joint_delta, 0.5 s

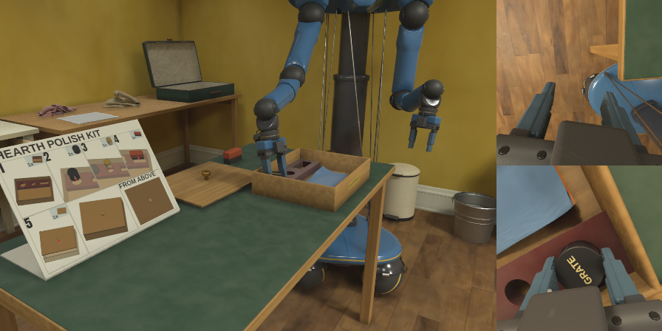R joints 15 43 40 13 -76 -64, 683 -330 814, 17 18 -97, 72 -69 0, 55. L joints 6 -11 123 8 -104 -43, 386 215 848, 15 -13 -98, -64 -76 0, 60. Torso joints 682. Base. Camera 1916 -271 1245, -94 -12 -31, -12 99 -1

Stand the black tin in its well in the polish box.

R500503486500511498512 B500500500
